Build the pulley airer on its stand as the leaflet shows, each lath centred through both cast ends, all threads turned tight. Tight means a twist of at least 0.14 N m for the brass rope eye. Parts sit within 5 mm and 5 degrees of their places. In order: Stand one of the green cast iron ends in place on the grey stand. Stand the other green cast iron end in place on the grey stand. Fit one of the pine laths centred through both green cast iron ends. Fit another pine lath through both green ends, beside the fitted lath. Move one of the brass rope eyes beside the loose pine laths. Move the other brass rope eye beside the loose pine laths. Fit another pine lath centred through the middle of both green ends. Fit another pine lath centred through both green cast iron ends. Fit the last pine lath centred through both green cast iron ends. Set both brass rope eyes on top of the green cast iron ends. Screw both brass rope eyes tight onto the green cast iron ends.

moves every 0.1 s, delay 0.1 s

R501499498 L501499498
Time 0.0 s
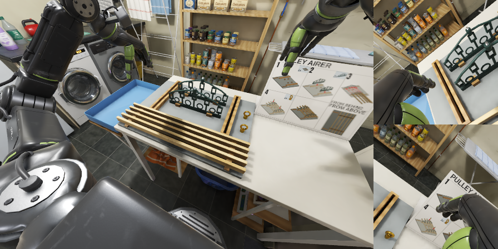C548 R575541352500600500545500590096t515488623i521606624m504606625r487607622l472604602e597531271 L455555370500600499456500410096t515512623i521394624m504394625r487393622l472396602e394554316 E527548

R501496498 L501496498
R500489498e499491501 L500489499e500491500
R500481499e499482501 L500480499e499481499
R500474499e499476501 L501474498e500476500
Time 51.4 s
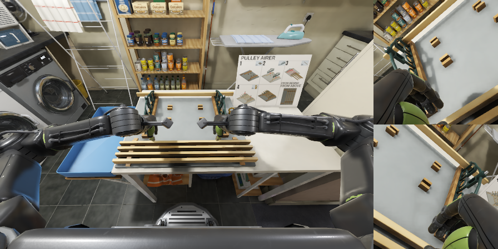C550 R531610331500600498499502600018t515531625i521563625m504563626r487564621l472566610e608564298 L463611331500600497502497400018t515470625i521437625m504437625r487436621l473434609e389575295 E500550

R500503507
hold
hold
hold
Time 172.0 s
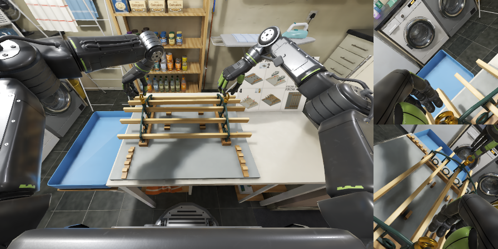C550 R546586371500600501401500484023t515528625i521566626m504565625r487566622l472568609e589552308 L445586370500600500598500480022t515472624i521435625m504434625r487434622l473432609e419530309 E500550

hold
R499499498t500502500i500498500r500498500l500498500 L500500499500499500500r500502500l500501500
R499503498500497500500t500506500i500494500m500496501r500494500l500494500 L500504499500495500500t500496500i500504500m500504500r500506500l500505500e509497502
R499507498500494500500t500506500 L500508499500491501500e514497503
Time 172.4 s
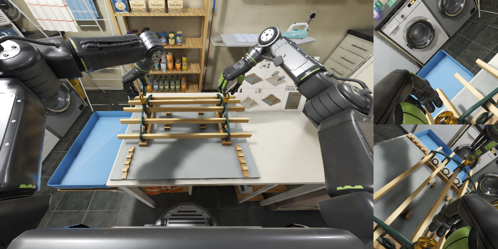C550 R546586371500600501401500483021t515529625i521565626m504565625r487565622l472567609e589552308 L446587371500600499598500482022t515471624i521435625m504434625r487435622l473433609e420530309 E500550

R500507499500495500500t500506500i500494500m500495500r500494500l500494500 L499507499500491501500t500496500i500504500m500504500r500506500l500505500e512501504
R500505499t500505500i500494500m500494500r500494500l500494500 L499505499500496500500t500496500i500504500m500504500r500506500l500505500e506503503
R499502498500506499500t500505500i500494500m500494500r500494500l500494500 L499502499500505499500t500496500i500504500m500504500r500506500l500505500
R499500498500516499500t500505500i500493500m500494500r500494500l501494500 L500500498500516500500t500496500i500504500m500504500r500506500l500505500
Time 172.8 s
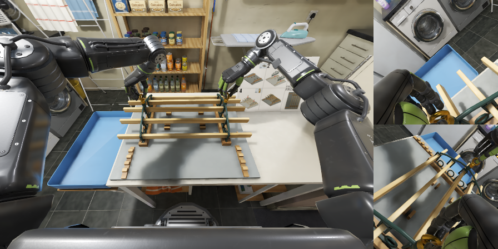C550 R546589371500600501402500479007t515536625i521557626m504559626r487557622l472559610e588553308 L445590371499600499599500490011t515466624i521440625m504440625r487443622l473440609e422529310 E500550

R499499498500528500500t500506499i500494499m500494499r500495499l501495500 L500498498500529500500t500496500i500504500m500504500r500505500l500505500
R499499498500538500500t500506498i499496498m500497498r500495499l500495500e533502480 L501499498500539499500t500496500i500504500m500504500l500505500
R499499499500545500500t502517493i499493496m500495497 L501499498500545499500t500496500i500499500m500504500
R499498499501548501500t504526488i499488494m500493496 L500499498500548499500t499501500m500505501
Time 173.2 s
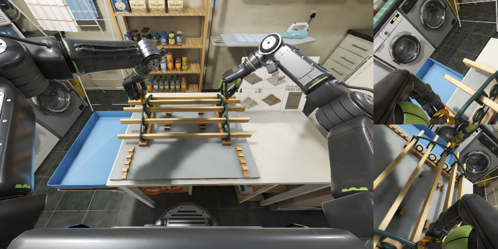C550 R545589371501600500403501523001t514538625i521552625m504556626r487551621l472552610e601554300 L446590371500600499585500447005t516463625i521442626m504445625r487449622l473446609e409528304 E500550

R498498499501548501500t505527487i499486494m501491496 L500499498500548499500t499497499i500504499m500501500r500501500l500501500
R498497499501546501500t504524488i499485493m501490495e514486487 L499499498500546499500t500487496i499511497m500501499
R498497499500545500500t504523489 L500499497500545499500t502476490i499516494m500503496
R499497499500545500500m500489495e498493502 L499499497500545499500t503472487i499518493m500505497e473511481
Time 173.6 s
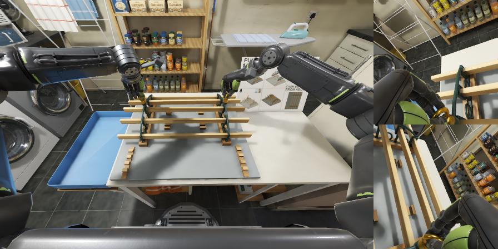C550 R545590371499600501440499580000t515542623i523553625m505557626r487550621l472551610e609550293 L446590370499600498530499405000t515460624i521443626m504447625r487450622l473447609e394531295 E500550

R499497500500545500500t503524489i496486494 L499498498501545499500t503475488m501506496
R499497500500543500500 L500497499501543498500m501508497l500501500
R500496500500541499500 L500497498500541499500t501478490m501509496
R500496501500541499500 L500497498500540499500
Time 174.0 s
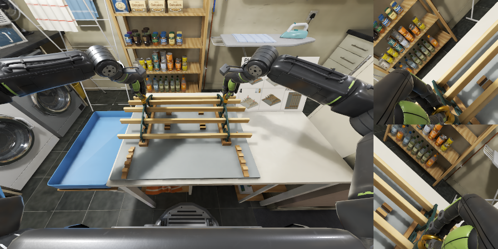C550 R545590371499600501499499600000t515541623i522552625m504556625r487549621l472551610e604549298 L446591370500600499467499406000t517457623i522445625m504446625r487450622l473448609e387537290 E500550

R500497501500541500500e472492520 L500497498500541499500e500522506
R501496500500540500500 L499496497499541499500e506530512
R501496500499544499500 L499496497499545500500e515536519
R501497500499550500500 L499497497500550500500
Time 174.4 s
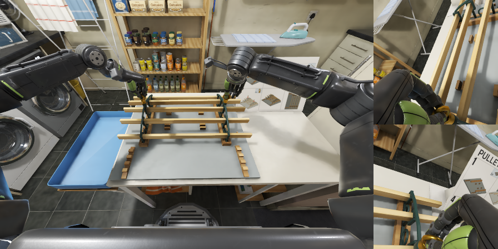C550 R545590371499600502555499583000t515541624i522552625m504556625r487549621l472551610e593546305 L446591370500600499420499440000t517457623i522445626m504446625r487450622l473448609e389549294 E500550

R500497500499552500500e453486520 L500497497500553500500
R501497499499551500500t504524489i498487494m500491496e451474516 L500497496500552500500t500480490
R501496499500543500500t502512496i499494497m500496498e457474510 L500496496499543500500t500490496i499507497m500504498
R501496499500532500500t500499500i501500500m501500500e465483507 L500496496499532501500t501500500i500499500m500499500
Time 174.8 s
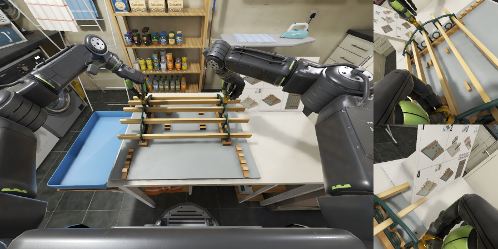C550 R545590371499600501597500525000t515541623i521552625m504556625r487549621l472551610e575539311 L445591369501600499401501510000t516457623i522445625m504446625r487450622l473448609e404552306 E500550

R501495499500518500500t500497500i501502500m500502500r500503500l500503500e477488503 L500496496500518501500t501502500i500497500m500497500r500497500l500497500
R501495499500505500500t501496500i501504500m500504500r500505500l500505500e489492501 L500496496500506502500t500503500i501496500m500495500r500495500l500495500
R500494499500492500500t501491500i501514501m500508500r500515501l499515500e499487497 L500495497500492502500t500510500i500491500m500490501r500487500l500487500
R500492499500481500500t502489500i500514500m500509499r500512500l500514500e508482493 L501492498500481502500t499512500i500491499l500490500
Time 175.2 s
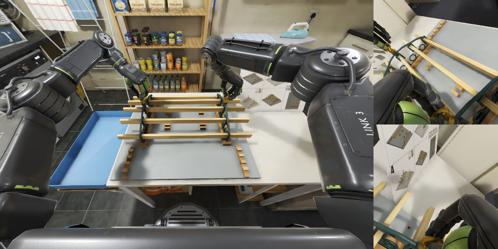C550 R545589372500600501600500506006t514536624i522556625m504560626r487553621l472555610e571533311 L445590369500600498405501531006t517462624i522440626m504442625r487446622l473445609e408551308 E500550

R500489499500468500500t501492501i499508500m500505500r500510500e521482489 L500490499500467501500t499510500i499493499r501492499
R500487498500454500500t500497500e535485484 L501488499500453501500t499504501i499499500m500498500r500495500l500494500
R500489497500448500500i499499500e544495481 L501489499500447501500r500497500
R500494497500450500500 L502493499501450500500i500502500e470489474
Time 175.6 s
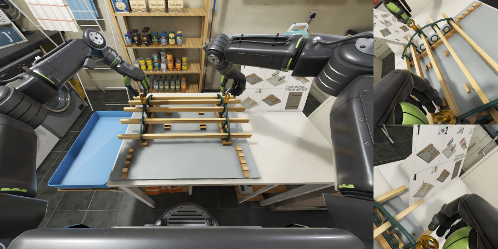C550 R545585372500600501582500557024t515528624i522566626m504566625r487565621l472568610e585527305 L446586369499600498403499476024t516472624i521433625m504435626r487435621l473434609e393549298 E500550

R501498498500453500500i500499500 L503497500501453500500e479486479
R501499499500455500500 L503499500501454500500i500501500
R501498499500456501500 L502499500501455500500
R501499499500456501500 L501499500501456500500
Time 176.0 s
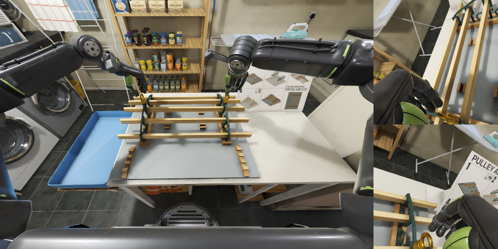C550 R545584372500600500527500596023t515528624i521565626m504566626r487566621l472568610e600530297 L446585370499600499441498420022t516472625i521434625m504435626r487434622l473432609e386543291 E500550

R501499498500456500500 L501498500500456500500e508481504
R501500498501457500500 L501499500500456500500
R501499498500458501500e511514494 L501498500500457500500
R502499499500458501500 L501499500500458500500
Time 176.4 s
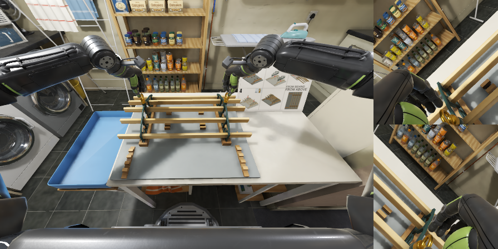C550 R545584371500600501463499593023t515528624i521565626m504566626r487566621l472568610e608536293 L446585370500600499501499400022t516472625i521435625m504435626r487434622l473432609e390537294 E500550

R501499499500459501500 L500499500500458501500
R500500499500457500500e491533515 L499500500500456501500e533490522
R500500499500453499500e480539523 L499500500500452500500
R502502498500451500500 L499500500500451500500
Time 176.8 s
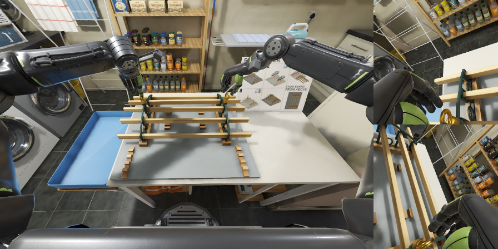C550 R545584371500600501416500554023t515528624i521565626m504566626r487566621l472568610e604549298 L446585371500600500560500420022t516472625i521435625m504435626r487434622l473432609e403533303 E500550

R501502498500454500500 L500502499499454501500
R500503498500460500500 L500503498499460501500e537500516
R499502498500471500500 L499503498499472500500e529494510
R499501498500482499500 L499501498500483500500
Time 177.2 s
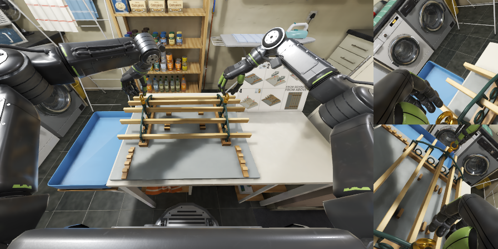C550 R546586370499600500400499494023t515528624i521565626m504566626r487566621l472568610e591551306 L446586371500600500596500471022t516472625i521435625m504435626r487434622l473432609e417532309 E500550

L499500497500492500500e510497503
hold
L500499499
hold
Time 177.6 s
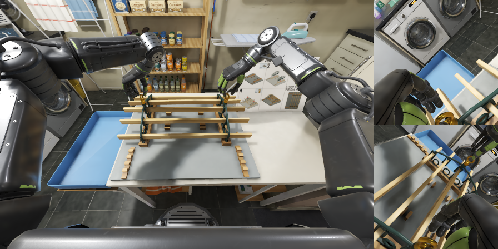C550 R546586371500600500401500484023t515528624i521565625m504566626r487566621l472568610e589551308 L445587371500600500598500481022t516472625i521435625m504435626r487434622l473432609e419531309 E500550

R500501499500499500500t500504501i500495500m500495500r500495500l500494500 L500501499500499500500t499493500i500505500m500506500r500505500l499505500
R500505498501495500500 L500505499500494500500e509500503
R500507498501493500500t500504500i500494500m500494500l500494500 L500508499500491500500t500493500i500505500m500506500r500505500l500505500e512499503
R500507499500495500500t500506500i500494500m500494500r501495500l500494500 L500507499500493500500t500494500i500505500m500506500r500505500l500506500e509502503
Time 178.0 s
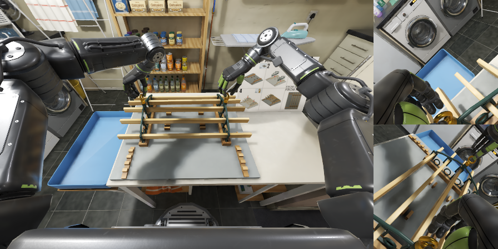C550 R546588371500600501402500479015t515531625i521561626m504562626r487561621l472562610e588552308 L446588371500600500599500486012t515466625i521439625m504440626r487438622l472436609e422530310 E500550

R500505499500500500500t500506500i500494500m500494500r500495500l500494500 L500504499500499500500t500494500i500505500m500506500r500505500l500506500e503502501
R499501498500508500500t500505500i500494500m500494500r500495500l500494500 L499501499500508499500t500494500i500506500m500506500r500506500l500506500
R499499498500519500500t500506500i500494500m500494500r500495500l500495500 L499499498500519499500t500496499i500503499r500507500l500507500
R500498498500532500500t500506499m500499499r500495500 L500499498500532500500t501489496i500505498m500502498
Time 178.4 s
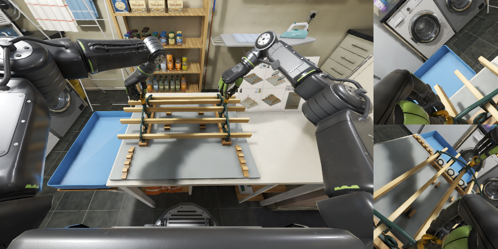C550 R546590371500600501401500485003t515537625i521554626m504556626r487556621l472555610e591553306 L446590371500600500598500482002t515461626i521443626m504446626r487445622l472443609e419530309 E500550

R500499498500541500500t501509497i499495498m500497498r500493500l500495500 L501499498500542500500t502479491i499511495m500503497
R499499499500546501500t503519492i499491495m500493496e534497476 L501499498500547499500t503471486i499516493m500505496
R498499499501548501500t505527487i498486493m500489495 L500498498500548499500t502474488i499517493m500506497
R498498499501547501500m500489495 L500497498501546499500r500501500
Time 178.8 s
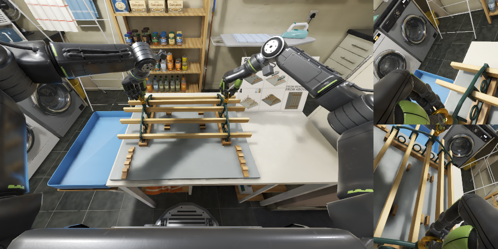C550 R545590371500600500410500544000t514541624i521553625m504556626r487549622l472550610e605553296 L446591371500600499569499428000t515457624i521442626m504447624r487449622l472447609e403530302 E500550

R498497499500545500500i499484493m501489495r500499500 L500497498501544499500
R499497499500544500500 L500497498500544499500i499517493m501506497e471509480
R499497499500544500500t502522490m501489495 L500497498500545499500
R499497499500544500500t501524489 L499497498500544499500
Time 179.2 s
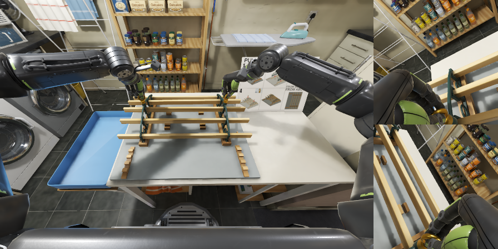C550 R545590371499600501456499590000t516541624i526552625m505556626r487548622l472550610e609548293 L446591370500600499510499401000t515457624i521443626m504447624r487450622l472447609e390534293 E500550

R499497499500543500500 L499497498500542499500
R500497500500542500500 L499497499499541499500
R500497500499541500500t505525488 L499497499499540499500
R500497500499541500500 L499497499500540499500e502522507
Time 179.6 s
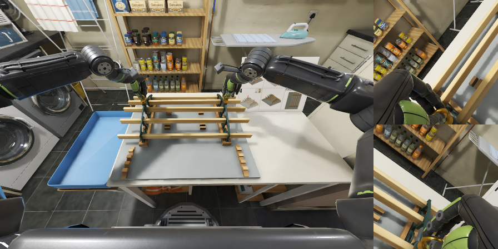C550 R545590371498600502516498599000t514540624i527551625m505556626r487548622l472550610e602546299 L446591370500600499450499413000t516457624i521443626m505447624r487450622l472447609e386540290 E500550

R501497500499541499500 L500497499500541499500e508531513
R501497500499545499500t507526488 L500497499499545499500e519535523
R500497500499550500500 L499497498498551500500
R500497501499552500500e451483520 L500497498499552500500
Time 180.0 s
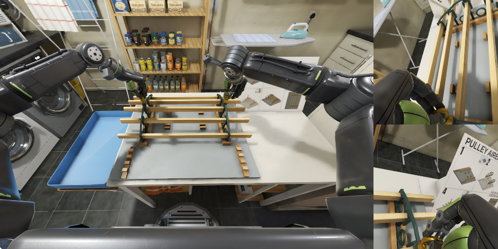C550 R545590372499600502572499570000t514540624i527551625m505555626r487548622l472550610e588545308 L446591370500600499408500460000t516457624i521443626m505447625r487450622l472447609e392553298 E500550

R500497500499550500500t506523490m500490495e451473514 L501497498499551499500t501479491i499515494m500505498
R501496500500541500500t503510497i496494498m500496499e458476509 L501496498499542499500t500491497i499507498m500502499
R501496500500529501500t500499500i500501500m500501500r500501500l500501500e469483505 L502496498499530500500t500501500i500499500m500499500r500499500l500499500
R500496499500515501500t500497500i501503500m500503500r500503500l500503500e482489502 L502497498499515501500t500503500i500497500m500497500r500497500l500497500
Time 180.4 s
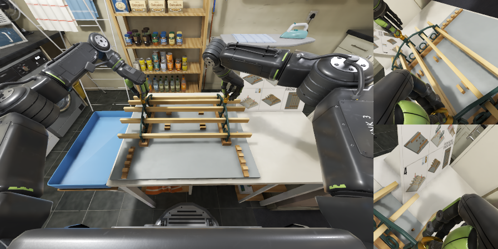C550 R546590372500600502599500517000t514540624i526551625m505555626r487548622l472550610e574537312 L445591370501600499402501520000t516457624i521442626m505447625r487450622l472447609e405552307 E500550

R500496499500503500500t501496500i503506501m500505500r500505500l500505500e491491500 L502497498499503501500t499504500i500496500m500495500r500495500l500495500
R500494499500490500500t502490499i500509499m500508499r499517500l500516500e501486496 L501494497499490501500t499512500i500491499m500492500r500486500l500487500
R500490498500479500500t502489500i498512500m500509499r500517501e511482492 L501491496499479501500t499513500i500491499m500491500l500491500
R500487498500465500500t501494500i496508499m500505499r500512500l500509500e524481487 L501489497500464501500t499509500i500497499r500490500l500493500
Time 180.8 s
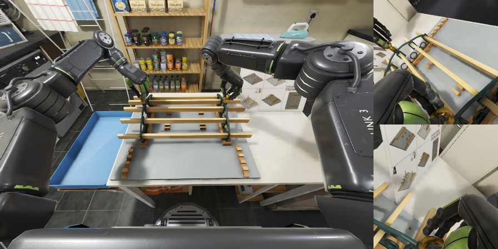C550 R546589372499600502599500514014t515532624i527558625m505563626r487558622l472560610e573529310 L445589369500600499403500522014t516466624i521435626m505440625r487440622l472438610e405551306 E500550

R500487498500451500500i496505501r501504500l500505499e538488483 L502488498500451500500i500502500l500496500
R500491497500448499500i497501500m499499500e544498482 L502490498500448500500m499499500e463492469
R501495497500451500500i497500500e541504482 L503494499500450500500e472488475
R501498499500453500500e538507481 L503497500500453499500e480487480
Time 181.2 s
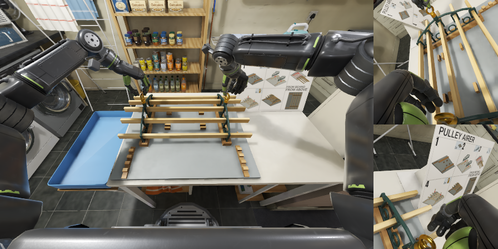C550 R545585372500600501568499573023t515528624i522565625m504566625r488566622l472568609e590526303 L446586370499600498410499456022t515472624i521434625m504435625r487434622l472433610e390548295 E500550

R501499499500455500500 L502499500500455499500
R500499498500456500500 L502499500500455500500
R501499498500456500500e527513484 L502499500500455500500
R501500498500457501500 L502498500500456500500e508483505
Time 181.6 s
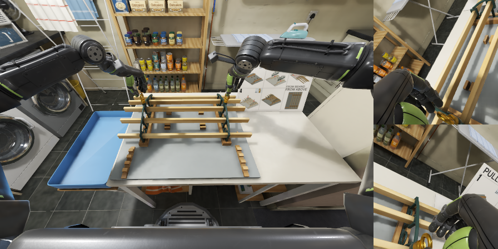C550 R545584371500600501507499600023t515528624i521565625m504566625r488566622l472568609e603531295 L446585370500600499457499410022t515472624i521435625m504435625r487434622l472433609e386542291 E500550

R501499499500457501500 L501498500500457500500
R502500499500458501500 L500499500500457500500
R502499499500459500500 L500500500500458501500e524487518
R501499499500458500500e499528507 L500499500500458501500
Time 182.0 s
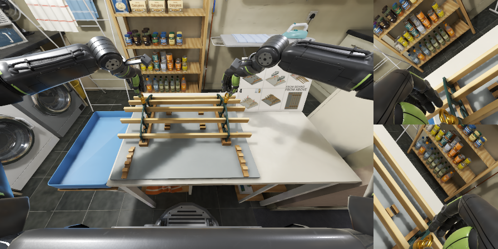C550 R545584371500600501447499585023t515528624i521565625m504566625r488566622l472568609e608538293 L446585371501600499519499402022t515472624i521435625m504435625r487434622l472433609e393536297 E500550

R500499499500455500500e489539517 L499498500500455501500
R501501498500452500500e479541523 L499500500499451500500
R501502498500452500500 L500501500499451500500
R500503498500454500500 L500502499499455501500e541500521
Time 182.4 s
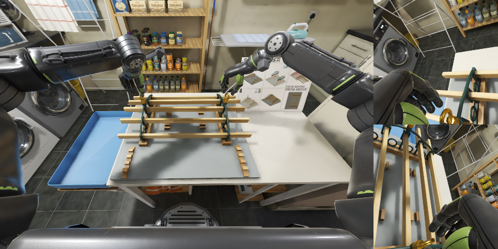C550 R545585371500600501406500534023t515528624i521565625m504566625r488566622l472568609e600552301 L446585371501600500576499435022t515472624i521435625m504435625r487434622l472433609e408534306 E500550

R499502498501462500500 L499503498499463501500e536493514
R499501498501474500500 L498503498500474500500e527490508
R500500498500485499500 L499501498500485500500
R500500498500494499500 L500500497500494500500
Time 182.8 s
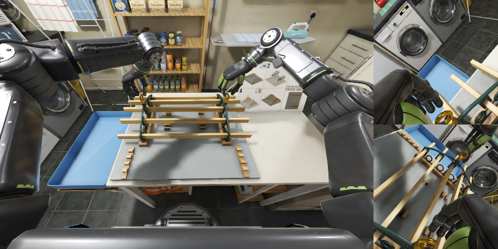C550 R546586370499600501401499486023t515528624i521565625m504566625r488566622l472568609e590552307 L446587371500600500597500477022t515472624i521435625m504435625r487434622l472433609e418531309 E500550

hold
L500499499
R499499499 L500499499499500500500
hold
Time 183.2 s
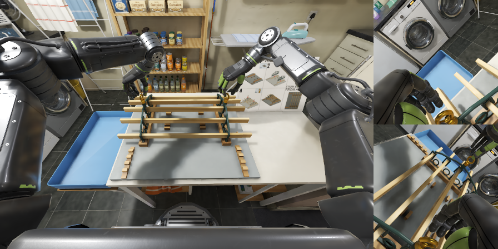C550 R546586371499600501401500484023t515528624i521565625m504566625r488566622l472568609e589552308 L446587371500600500598500480022t515472624i521435625m504435625r487434622l472433609e419531309 E500550

L500499499500500500500
R499501498500496500500t500504500i500496500m500495500r500495500l500495500 L499502499500496500500t500495500i500505500m500504500r500506500l500506500e506498501
R499505499500490499500 L498506500500490500500e513497503
R500507499500488499500i500496500m500495500r500495500l501495500 L498508500500488500500t500495500i500505500m500504500r500506500l500506500e514500504
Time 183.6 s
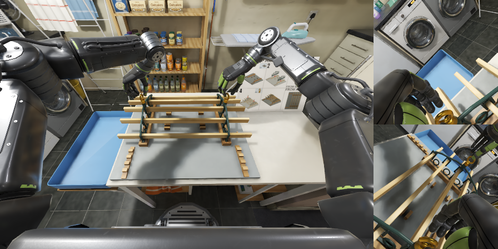C550 R546587371500600501402500480019t515530624i521563625m504563625r488564622l472566609e587552309 L446588371500600499599500484018t515470624i521437625m504437625r487437622l472436610e421530310 E500550

R500506499500491500500t500503500i500496500m500495500r500495500l501495500 L499507500500491500500t500496500i500505500m500504500r500506500l500506500
R500504499500500500500t500503500i500496500m500495500r500495500 L499504499500499500500t500496500i500505500m500504500r500506500l500506500
R499501498500510500500t500503500i500495500m500495500r500494500l500496500 L500501498501510500500t500496500i500505500m500504500r500506500l500506500
R499499497501522500500t500503500i500495500m500495500r500494500l500496500 L500499498501522500500t500496500i500505500m500505500r500506500l500505500
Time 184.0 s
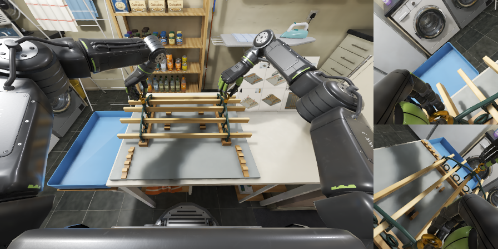C550 R546590371500600500404500473009t516534624i521558625m504557626r488557622l473560609e587553309 L445590371500600499600500491007t515465624i521443626m504442625r487444622l472443610e422530310 E500550

R499499498501535500500t499503500i500495500m500500499r500494500l500496500 L501498498500534500500t500496500i500506500m500505500
R500499498500544500500t499501500i500495500l500496500 L501498498500543499500t500501500i500502500m500505500
R499499499500548501500t501505499i500498499m501497499r500496500l500494500 L501499498500548499500t500495498i499505498m501500500r501503500l500503500
R498499499500548501500t503515495i500494497m501492498 L500499498500549499500t501484494i499511495m501502498
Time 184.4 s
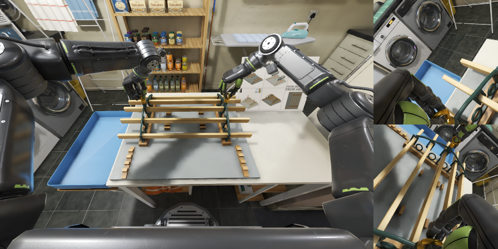C550 R546590371501600501403501526006t513534624i521552626m503558625r488551622l473555609e602555299 L446590371500600499582499442003t516464625i521444627m504448625r487449622l472447610e408529304 E500550

R498498499500547501500t505524490i499490494m501489496e520490483 L500498498500547499500t502474489i499516493m501504497e463505479
R498498499501546501500t505524489i499488494m500489495 L500498498501545499500t502473488i499516493m500505497
R498498499501544501500t504522490i499486494m500489495l500499500 L500497498501544499500t502475489m500506497
R499497499500544500500 L500497498501544499500e475512482
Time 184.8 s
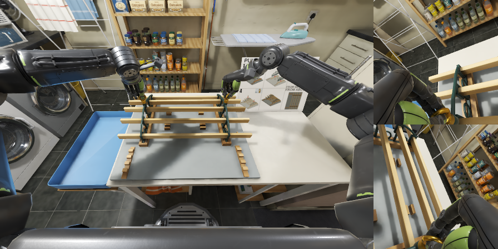C550 R545590371500600501441499581000t515540622i521552624m504555625r488549622l473551609e609552293 L446591371500600499526499403000t516459623i522447625m504447624r488451622l472450610e393533295 E500550

R499497499500544500500t503520491 L500497498500543499500t501477489m500507496
R499497499500542500500t503521491 L499497497500541499500
R499497499500541500500 L499497497500540499500
R500497499500540500500 L500496497500540499500
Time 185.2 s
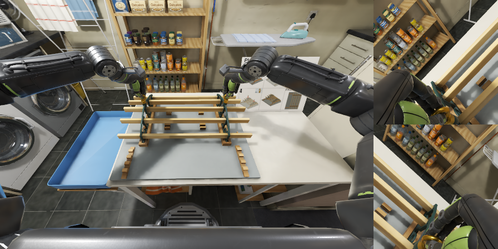C550 R545590371499600501499499600000t516540623i522552625m503554625r488549622l473550609e604549297 L446591370500600499465499406000t516458623i521447625m504446624r488451622l472450610e386538290 E500550

R500497499500541500500 L500496498500540499500e502522507
R501497500500542500500 L500496498500541499500e509531515
R500497500499545499500 L500496498500545500500e518533522
R500497500499549500500e455495524 L499496498500550500500t500478490i498516493m501508496e527524528
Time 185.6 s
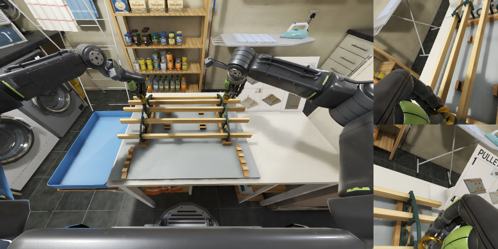C550 R545590372499600502556499583000t516539623i522551625m503554625r488549622l473550609e593547306 L446591370500600499418500442000t516458623i521447625m504446624r488451622l472450610e389549294 E500550

R500497500499552500500e453485520 L499496498500552500500e537511532
R502497499500551500500t503520492i498488494m501492497e453474515 L500496498500551500500t500481492i500515494e546499535
R502496499500543500500t501509497i499495498m501496499e458474510 L501496498500542500500t500492497i503507498m500503499
R501496500500532500500t500499500i500501500m500501500e466482506 L501496498500531500500t500501500i502500500m500499500
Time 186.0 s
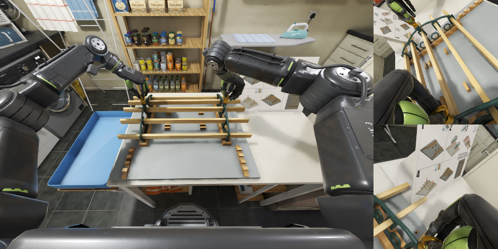C550 R546590372500600501597500525000t515539623i522551624m503554625r488549622l473550609e575539312 L445591370501600498401501512000t516458623i520447626m504447624r488451622l472450610e406552307 E500550

R501496500501517500500t500498500i500503500m500502499r500503500l500503500e479489503 L500496497500517501500t500502500i500497500m499497500r500497500l500497500
R500496499501504500500t501496500i500505500m499504499r500505500l499505500e491492500 L500496497501504502500t499504500i500495500m500495500r500495500l500495500
R500494498500491500500t502491500i501512501m500512500r500517500l499514501e501488497 L500494497500491502500t499510500i500488500m500489500r500484500l500486500
R499490498500480500500t501490500i499511500m500510499r500516501l500511500e509481493 L500491498500480501500t498512500i500487500m500492501r500487500
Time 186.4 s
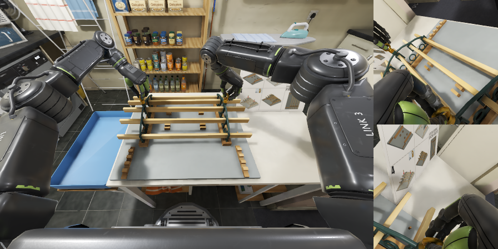C550 R545590372500600502600500506007t515534624i522555625m503558625r488553622l472554609e571534311 L445590369500600499405501530005t516462624i521442626m504442624r488448622l472446610e409551308 E500550

R500488499500466500500t500495500i499508500m501507500r500510500l500508500e523481488 L500489499500465501500i500490499m500494501l500492500
R500488498499452500500m501501500r500503499l501506500e537486483 L501488499500451501500t499504500i500498499r500496500l500494499
R500490498500448500500t500501501e544496481 L502490499500447500500i500503499
R501494497500451500500l500503500 L503494498501450499500i500503500e469489473
